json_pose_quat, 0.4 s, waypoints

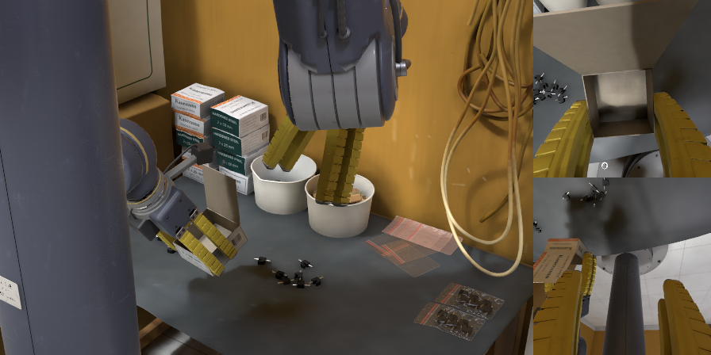R 349 -85 224, -38 15 -91, -35 -94 -1, 95. L 317 66 81, 54 -13 -83, -19 -98 3, 72. Camera -525 -638 808, 72 50 -48, 57 -82 0
{"right": {"position": [0.349, -0.085, 0.224], "rotation": [0.040, -0.962, 0.173, 0.207], "gripper": 0.095}, "left": {"position": [0.317, 0.066, 0.081], "rotation": [0.042, 0.953, -0.088, 0.288], "gripper": 0.072}}

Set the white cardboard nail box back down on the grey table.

{"right": {"position": [0.343, -0.102, 0.226], "rotation": [0.039, -0.962, 0.173, 0.208]}, "left": {"position": [0.303, 0.078, 0.053], "rotation": [0.016, 0.987, -0.051, 0.148], "gripper": 0.071}}
